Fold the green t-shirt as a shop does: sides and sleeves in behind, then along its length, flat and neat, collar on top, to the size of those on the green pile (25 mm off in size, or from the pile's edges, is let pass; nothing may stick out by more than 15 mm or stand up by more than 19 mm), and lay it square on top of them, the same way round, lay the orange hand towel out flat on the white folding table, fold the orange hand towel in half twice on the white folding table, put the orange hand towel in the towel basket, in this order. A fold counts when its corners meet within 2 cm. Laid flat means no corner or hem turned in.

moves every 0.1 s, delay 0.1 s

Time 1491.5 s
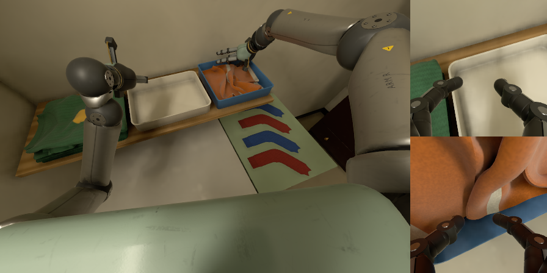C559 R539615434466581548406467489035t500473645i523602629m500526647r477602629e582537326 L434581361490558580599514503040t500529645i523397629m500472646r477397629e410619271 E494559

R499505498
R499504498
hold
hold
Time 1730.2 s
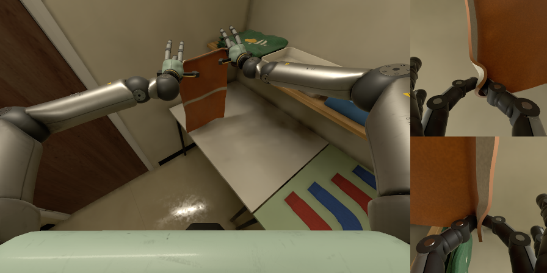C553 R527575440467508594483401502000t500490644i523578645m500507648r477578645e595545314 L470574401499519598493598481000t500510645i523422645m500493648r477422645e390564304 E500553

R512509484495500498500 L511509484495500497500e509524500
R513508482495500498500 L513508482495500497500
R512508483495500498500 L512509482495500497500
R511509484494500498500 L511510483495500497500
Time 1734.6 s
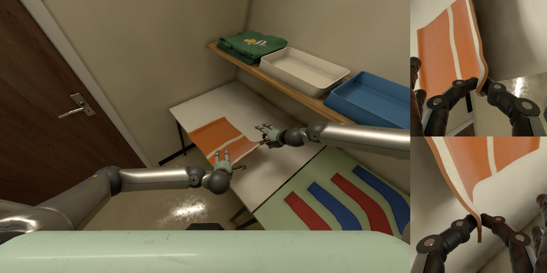C553 R583661366489583555468445577000t500490644i523578645m500507648r477578645e632556280 L526660326526575561527555421000t500510646i523422645m500494647r477422645e420615291 E500553

R510516485498501499500 L509515485
R509516485498501499500e502511494 L509516485498501499500
R509515486497501499500 L509515485498501498500
R509514486497501499500 L508515485497500498500
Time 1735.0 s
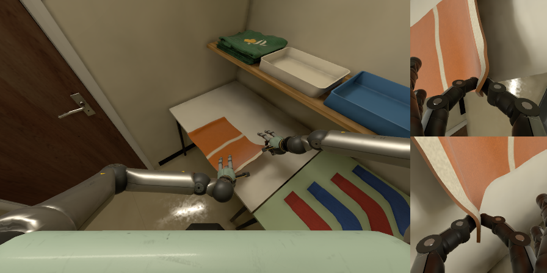C553 R588669359491585552468449580000t500490644i523578645m500507648r477578645e634560277 L531668319529577557528551418000t500510646i523422645m500494647r477422645e425614293 E500553

R508513486498501499500 L508514487
R508514486498501499500 L508514486498500499500
R508514487498501499500 L508514486498501498500e509500502
R508513487498501499500 L508514486498501498500e509500502
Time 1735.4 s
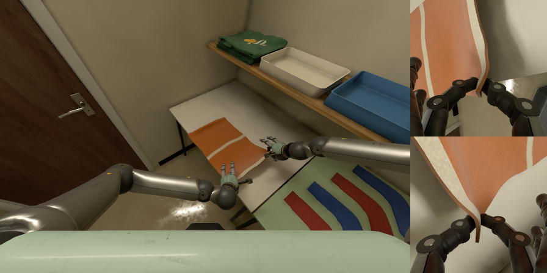C553 R591675354493587549469451582000t500490644i523578645m500507648r477578645e635561275 L534674314530578555528548417000t500510646i523422645m500494647r477422645e428615293 E500553

R508513487498501499500 L507513488498500499500e510502500
R508513487498501499500 L507513487498500499500e509504497
R508512487498501499500 L508513486498501498500e509504496
R508512487498501499500 L508513486498501498500e509503496
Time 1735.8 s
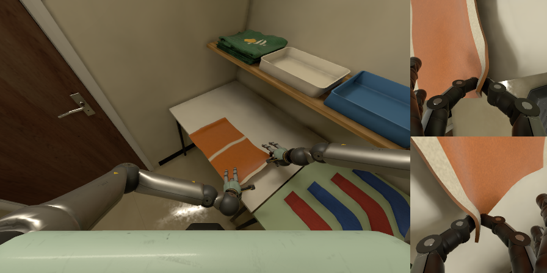C553 R596682348495589546469455584000t500490644i523578645m500507648r477578645e635563274 L539681308532579553529545415000t500510646i523422645m500494647r477422645e433615293 E500553

R507513487498501499500e501509495 L507513487498500499500e510504496
R506512488498501499500 L507512488498500499500
R505507492 L504507493
hold
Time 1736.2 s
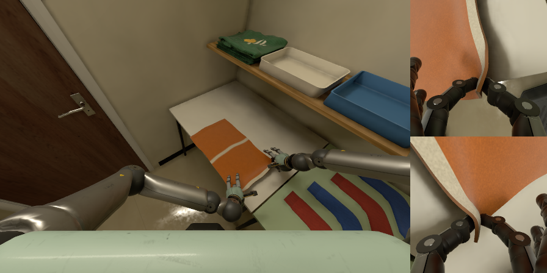C553 R599687344497590544470457585000t500490644i523578645m500507648r477578645e635566272 L542686304533580551529542414000t500510646i523422645m500494647r477422645e437616292 E500553

hold
L498499499
hold
hold
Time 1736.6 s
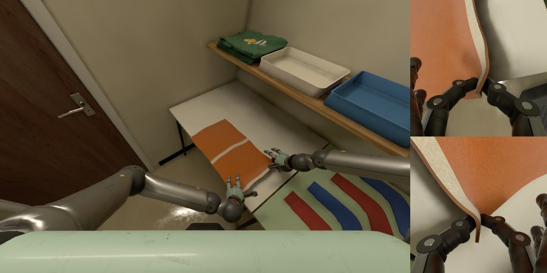C553 R599687343497590544470457585000t500490644i523578645m500507648r477578645e635566272 L542686304533580551529542414000t500510646i523422645m500494647r477422645e437617292 E500553

R499499500
L499500500
hold
hold
hold
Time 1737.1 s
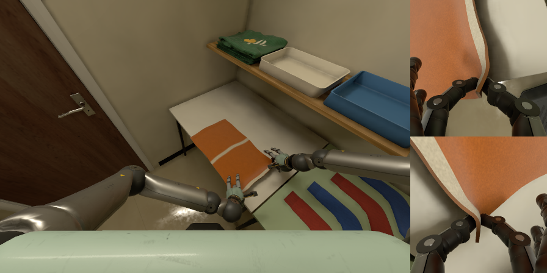C553 R599687344497590544470457585000t500490644i523578645m500507648r477578645e635566272 L542686304533580551529542414000t500510646i523422645m500494647r477422645e437617292 E500553

R498490502499500499500 L497491501499500499500
R497482504 L496483503499499498500
R495478506499499498500 L494480504499499498500
R494479505498499497500 L494480505498499498500
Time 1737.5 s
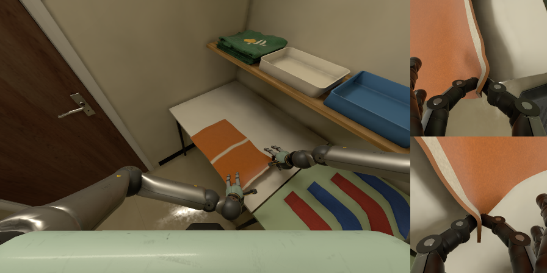C553 R598683345497590543469459586000t500490644i523578645m500507648r477578645e636565272 L541682305534580550531541414000t500510646i523422645m500494647r477422645e434617291 E500553

R494478508498499497500 L494479506
R494478509499499497500 L493479507498499498500
R493478510499499497500 L493478508498499498500
R492478510498499497500 L491479509499499498500m500547460e490508486
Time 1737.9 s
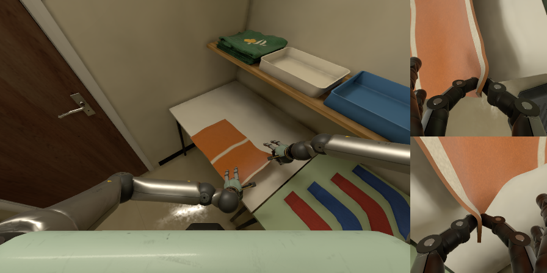C553 R596674349501591541466462586000t500490644i523578645m500507648r477578645e636561273 L538673308536580548533537413000t500510646i523422645m500494647r477422645e429620287 E500553

R490478512499499497500 L490479511499499498500e492507487
R489479513500499497500 L490479513e495510483
R489480514500499497500 L490480514499499499500e498512479
R489480515500499498500 L488482514500498499500e500512478
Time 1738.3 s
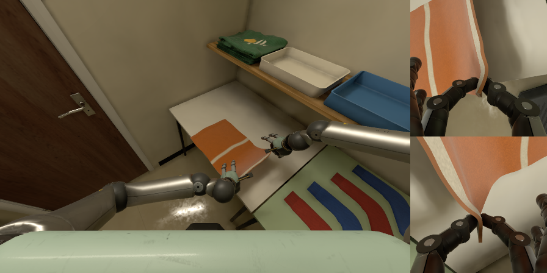C553 R592665354503592540463464586000t500490644i523578645m500507648r477578645e634559278 L535664314537580547534535413000t500510646i523422645m500494647r477422645e425623280 E500553

R488482516500499498500 L488483514500498499500e502512478
R488484515500499497500 L488485515e506512479
R487485516 L488485515500499499500e509510480
R488488514500499498500 L489487514500498500500e511509481
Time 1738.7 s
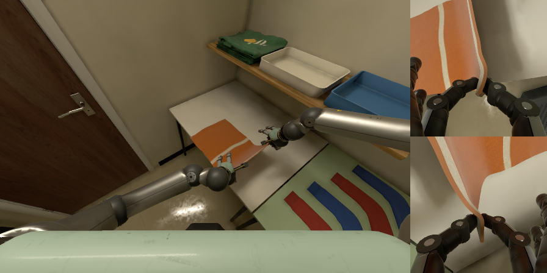C553 R587657361506591540460465585000t500490644i523578645m500507648r477578645e630556284 L530657321537580547537534413000t500510646i523422645m500494647r477422645e425629271 E500553

R489488514500499498500 L489488514500498500500e513508482
R490489512500499498500 L490490512e513507485
R493493507 L492494508e508504492
R497497502 Le503501498
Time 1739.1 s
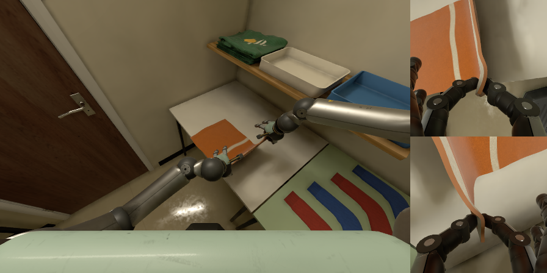C553 R583653367507591540458467585000t500490644i523578645m500507648r477578645e625554291 L525653327536580548538534414000t500510646i523422645m500494647r477422645e431633262 E500553

hold
hold
R499499499
B505503500
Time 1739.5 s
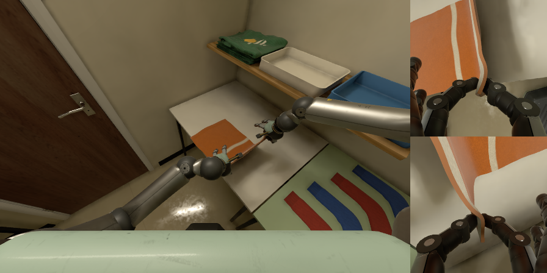C553 R583653367507591540458466585000t500490644i523578645m500507648r477578645e625554291 L525653327536580548538534414000t500510646i523422645m500494647r477422645e430633262 E500553

B514510500
L498500500499500499500 B526519500
B536526500
B544531500
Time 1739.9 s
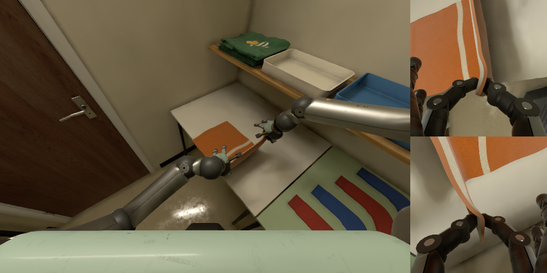C552 R582653369507591540459466584000t500490644i523578645m500507648r477578645e624555292 L524653328536580548539534414000t500510646i523422645m500494647r477422645e431633261 E500553

B548534500
B550536500
B548534499
B542530499
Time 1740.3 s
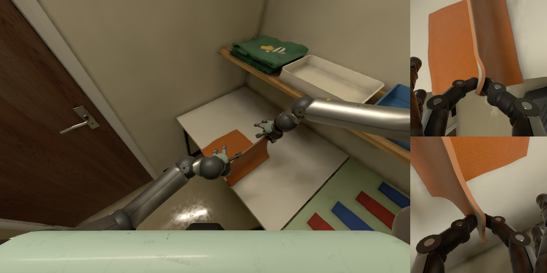C553 R583653367508591540458467585000t500490644i523578645m500507648r477578645e625554291 L526653327537580547539533414000t500510646i523422645m500494647r477422645e432633260 E500553

B535525500
B526518500
B514510500
hold
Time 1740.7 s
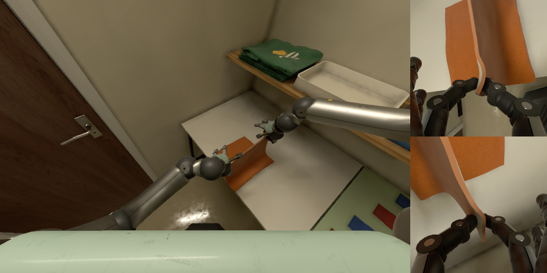C553 R583653366508591540458467585000t500490644i523578645m500507648r477578645e627554289 L526653326537580547539533414000t500510646i523422645m500494647r477422645e433633259 E500553

hold
hold
hold
hold
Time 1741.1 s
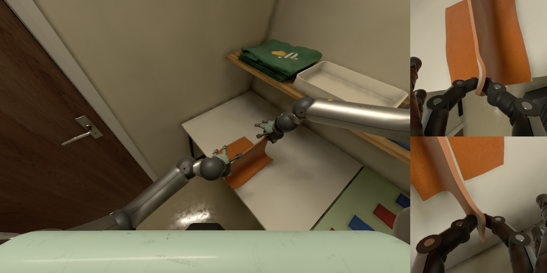C553 R583653368507591540459466584000t500490644i523578645m500507648r477578645e625554292 L525653327537580548538534414000t500510646i523422645m500494647r477422645e430633262 E500553

hold
hold
hold
hold
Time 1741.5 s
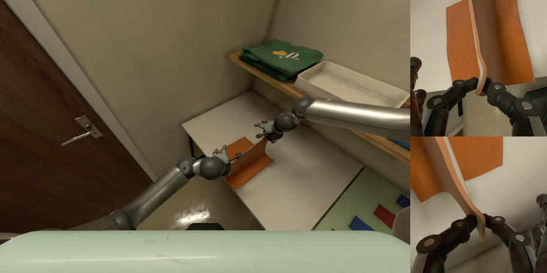C553 R583653367508591540458466585000t500490644i523578645m500507648r477578645e625554291 L525653327537580547538533414000t500510646i523422645m500494647r477422645e431633261 E500553

R499499499
hold
R498499500 L498500501
R495502504500499498500 L495502504499499499500
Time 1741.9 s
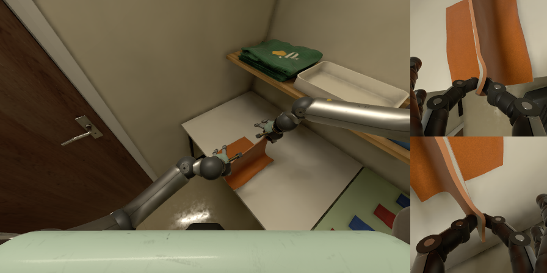C553 R583653368507591540458466585000t500490644i523578645m500507648r477578645e625554291 L525653327537580547538533414000t500510646i523422645m500494647r477422645e431633261 E500553

R492505509499498496500 L492505509498498498500
R490507513499497495500 L491508512497497498500
R489508514499497495500 L490509514497497498500
R489510513499497494500 L490509514498497497500
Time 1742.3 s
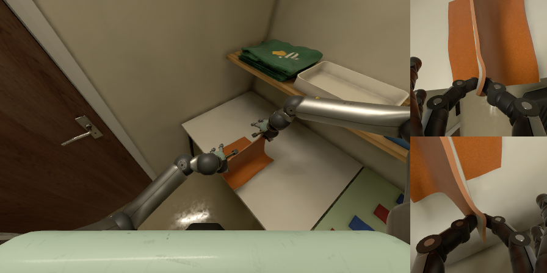C553 R580656372511591539454470583000t500490644i523578645m500507648r477578645e620555297 L522656332537581546542529414000t500510646i523422645m500494647r477422645e432634259 E500553

R489510513499497494500 L490511514498497497500
R489512514499496494500 L486514515497497498500
R500498498500500500500 L502497499500500499500
R505492491
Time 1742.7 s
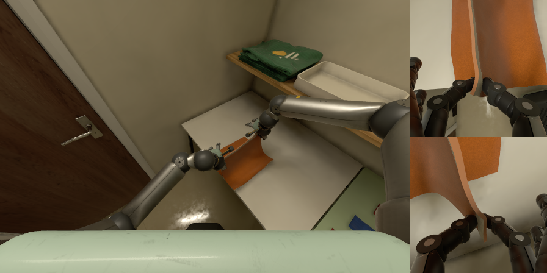C553 R576661378516591538448475582000t500490644i523578645m500507648r477578645e611558304 L521658335538581545545527415000t500510645i523422645m500494647r477422645e432634259 E500553

hold
hold
hold
hold
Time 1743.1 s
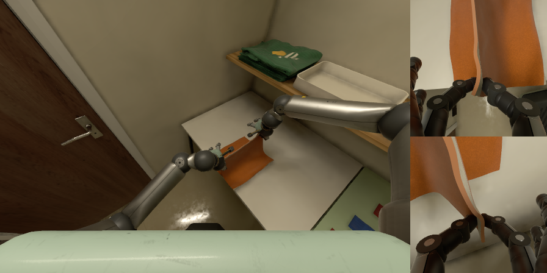C553 R577659376515591538450473582000t500490644i523578645m500507648r477578645e613557303 L520658335538581545545527415000t500510645i523422645m500494647r477422645e431634259 E500553

hold
hold
hold
L499499499
